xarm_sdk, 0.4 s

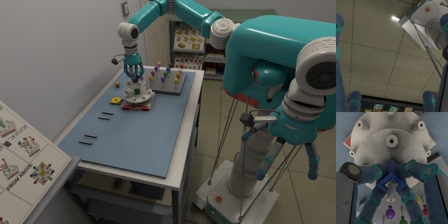R 329 -559 1019, 1 -3 -100, -78 -63 1, 17, tips 0 -16 122, 15 0 121, 0 14 122, -15 0 120. L 429 129 1125, 0 0 -100, 0 -100 0, 126, tips 0 73 123, 73 0 123, 0 -73 123, -73 0 123. Base. Camera 771 155 1473, -52 -57 -64, -72 70 -4
right.set_servo_cartesian([329.0, -558.8, 1019.3, 179.5, -1.6, -51.1])
right.set_gripper_position(114)
right.move_thumb(0.0, -16.5, 122.2)
right.move_index(15.1, 0.0, 120.8)
right.move_middle(0.0, 13.9, 122.3)
right.move_ring(-15.5, 0.0, 120.2)
left.set_servo_cartesian([429.0, 128.6, 1124.9, 180.0, 0.0, 0.0])
left.set_gripper_position(850)
left.move_thumb(0.0, 72.7, 123.1)
left.move_index(72.8, 0.0, 123.1)
left.move_middle(0.0, -72.8, 123.1)
left.move_ring(-72.8, 0.0, 123.1)
base.move(0.0, 0.0, 0.0)

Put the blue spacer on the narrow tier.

right.set_servo_cartesian([329.7, -558.9, 1014.6, 179.6, -1.6, -51.2])
right.set_gripper_position(16)
right.move_thumb(0.0, 12.5, 100.9)
right.move_index(-21.0, 2.0, 90.8)
right.move_middle(1.0, -25.1, 85.3)
right.move_ring(18.5, 2.0, 93.2)
base.move(0.1, 0.0, 0.0)
